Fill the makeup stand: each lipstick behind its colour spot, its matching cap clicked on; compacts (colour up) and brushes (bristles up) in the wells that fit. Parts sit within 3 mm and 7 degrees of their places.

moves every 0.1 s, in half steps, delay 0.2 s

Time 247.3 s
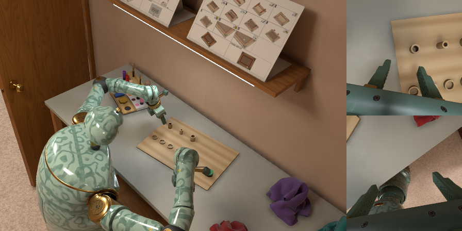C541 R526805480501600500533500406110e514769410 L506835619528594517550501414054e431796642

L573500413500516497500
L572502412500516497500
L573502409499516498500
L569500411500514500500
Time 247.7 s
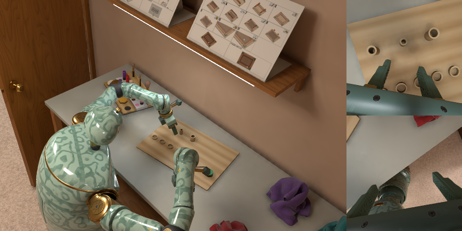C541 R526805480501600500533500406110e514769410 L522835601531594514539501408054e450797635

L568500410502514499500
L567500408500512497500
L567500408499512498500
L565500409499510498500
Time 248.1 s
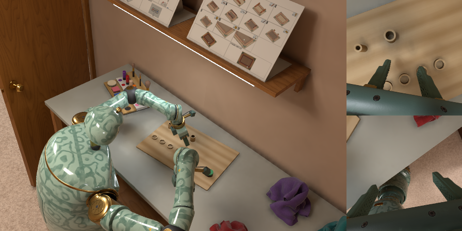C541 R526805480501600500533500406110e514769410 L537836583532594511529501404054e468797622

L564500408499510498500
L564500408500508497500
L560502408500508497500
L552506421
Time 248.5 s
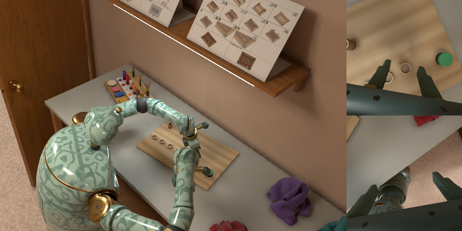C541 R526805480501600500533500406110e514769410 L551836564532594508522501402054e482797604

L542510435499504498500
L529512457
L515512477
L505508494
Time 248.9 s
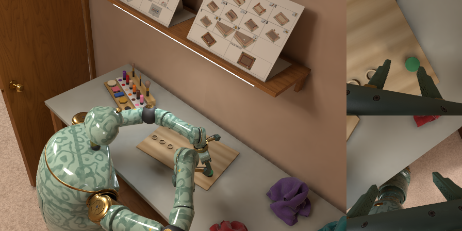C541 R526805479501600500533500406110e514769410 L561838548532594507518501402054e488798588

hold
hold
hold
hold
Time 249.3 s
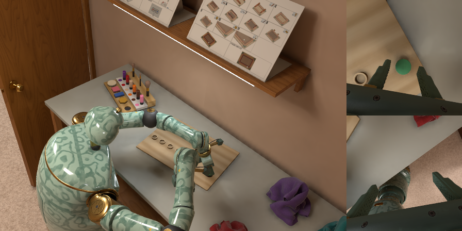C541 R526805479501600500533500406110e514769410 L562839546533594507518501402054e489798587

hold
L499512498
L499524498
L500528500
L500522500
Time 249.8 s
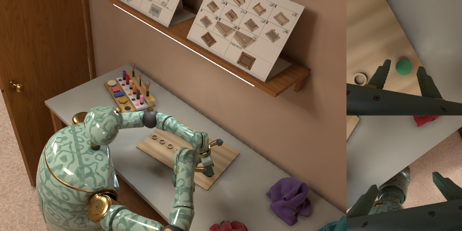C541 R526805479501600500533500406110e514769410 L562843546533594507518501402054e489800587

L498516501
L497508500
hold
L500500500
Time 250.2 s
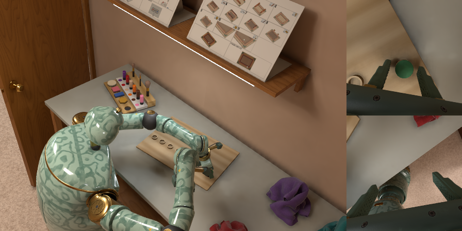C541 R526805479501600500533500406110e514769410 L562846546533594507518501402054e488802587

L500500500500500500460
L499500498500500500460
L499498498500500500460
L497498500500500500490
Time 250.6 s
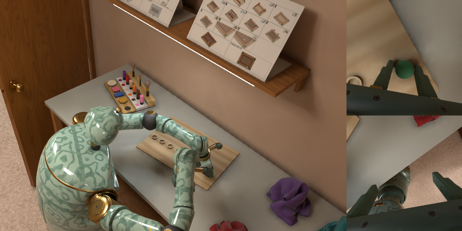C541 R526805479501600500533500406110e514769410 L563846546533594507518501402035e488802587

L498498501499500498490
L498498501499500498490
hold
hold
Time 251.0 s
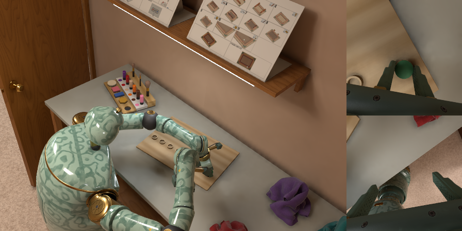C541 R526805479501600500533500406110e514769410 L562846546534594506518500402035e488803587

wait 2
L498486504
L495472511
L486460532500496500500e493472532
L475460557501492502500
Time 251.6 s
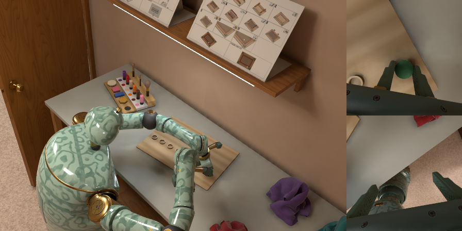C541 R526805479501600500533500406110e514769410 L562844547534594506518500402035e488801588

L463466583501488502500
L454474597500486500500
L447478604500486500500
L446480603500484503500
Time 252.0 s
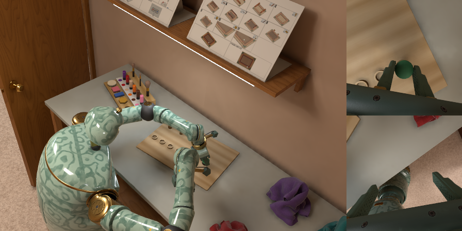C541 R526805479501600500533500406110e514769410 L555837562534594509526500403035e482797603

L440484602500484503500
L436490600501482502500
L432494598501482502500
L431494596501482502500
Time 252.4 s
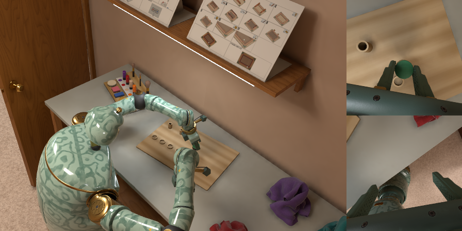C541 R526805479501600500533500406110e514769410 L543833583532594513537500407035e470795620

L428494596501480502500
L425494591500480503500
L421496589500480503500
L418498588501478502500
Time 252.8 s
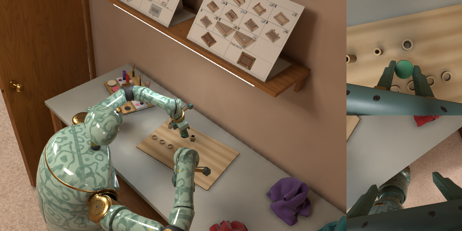C541 R526805479501600500533500406110e514769410 L526832604529594517550500413035e454794633

L417498586501478502500
L416500585500476500500
L413500582500476500500
L409502579500476503500
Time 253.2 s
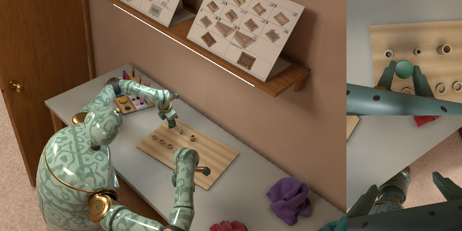C541 R526805479501600500533500406110e514769410 L511832619527594521562500421035e435794641

L407502576500474503500
L407504573501474502500
L405506573501474502500
L405506570501474502500
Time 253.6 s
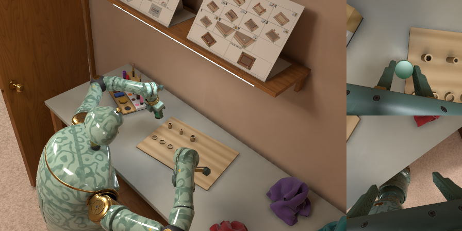C541 R526805480501600500533500406110e514769410 L492832635523594526575500434035e413794644

L404506569500472500500
L404508566500472500500
L403510564501472502500
L405512560501474502500
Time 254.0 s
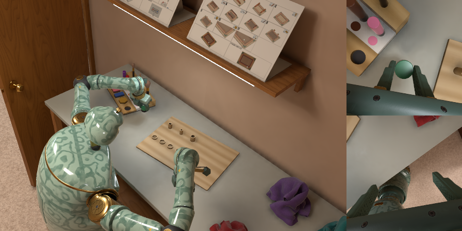C541 R526805480501600500533500406110e514769410 L472834649517594530586500449035e392794641

L417520549500476500500
L436528538500482500500e449508477
L460528523501490502500e470506485
L479522512500494500500e484504492
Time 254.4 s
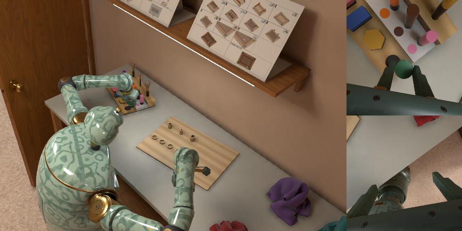C541 R526805479501600500533500406110e514769410 L455838659512594532593501464035e377794636

L492514503
L497504500
hold
hold
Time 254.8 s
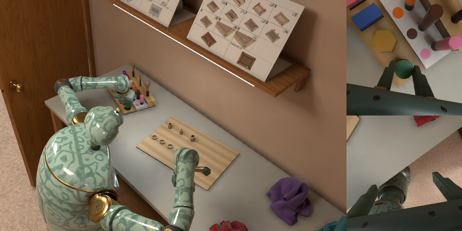C541 R526805479501600500533500406110e514769410 L452842660511594532594501467035e375795634

hold
L500502500
L500506500
L498508501
L497510500
L499510498
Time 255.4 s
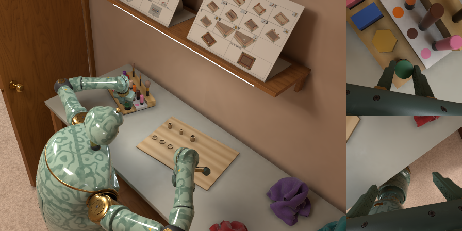C541 R526805480501600500533500406110e514769410 L452842660511594532594501467035e375795634

L499510498
L500512500
L500512500
L500508500
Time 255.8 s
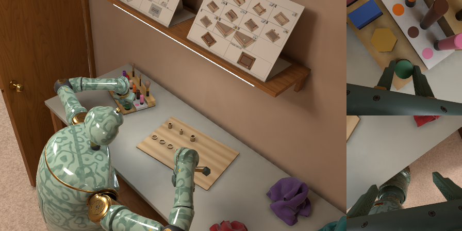C541 R526805479501600500533500406110e514769410 L452845660511594532594501467035e375795634

hold
hold
L499500498500500500510
hold
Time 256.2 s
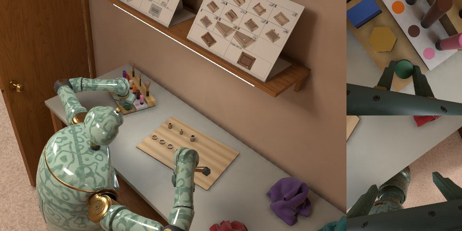C541 R526805479501600500533500406110e514769410 L452846660511594533594501467035e375795634

hold
hold
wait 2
L498488501
L500472500
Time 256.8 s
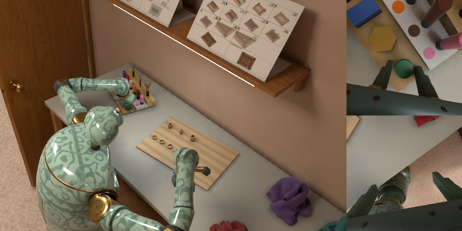C541 R526805479501600500533500406110e514769410 L452846660511594533594501467045e375795634

L504448499500502500500
L512430496500504500500
L535428490500512500500
L560438484500518500500
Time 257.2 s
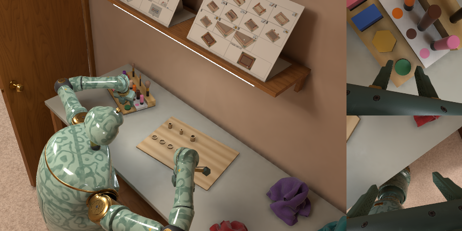C541 R526805479501600500533500406110e514769410 L453837660511594532594501465045e376794635

L581448479500524500500
L593452475500528500500
L596454473500530500500
L597454475500528500500
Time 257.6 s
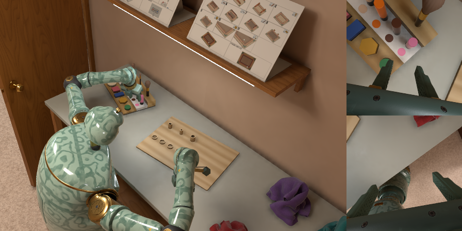C541 R526805480501600500533500406110e514769410 L469825656516594530587501451045e391793641

L596454476500526500500e598488514
L593456475500524500500e595482506
L577460477500522500500
L563468482500518500500
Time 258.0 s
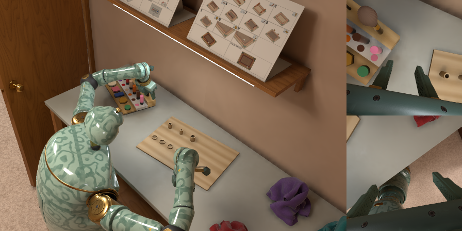C541 R526805480501600500533500406110e514769410 L489816652521594526576501435045e411791644

L543476489500512497500
L524486493
L509494496502502499500
L502498499
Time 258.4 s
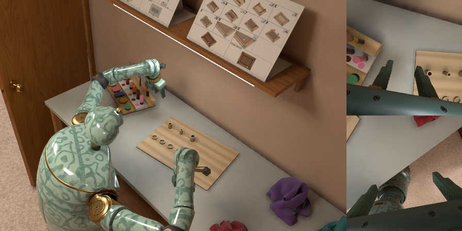C541 R526805480501600500533500406110e514769410 L499811649523594523569501428045e421789644

L500498500
hold
hold
hold
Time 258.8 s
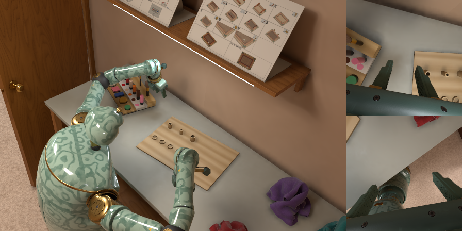C541 R526805480501600500533500406110e514769410 L500811649523594524569501428045e422789643

hold
hold
hold
hold
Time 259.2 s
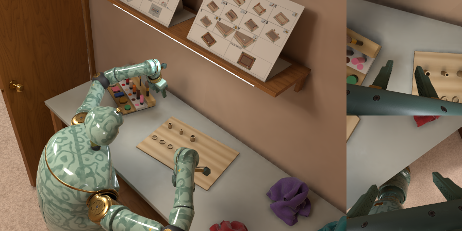C541 R526805479501600500533500406110e514769410 L500811649523594524569501428045e422789643

hold
hold
hold
hold
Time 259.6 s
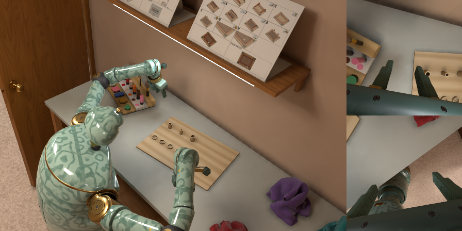C541 R526805479501600500533500406110e514769410 L500811649523594524569501428045e422789643

done
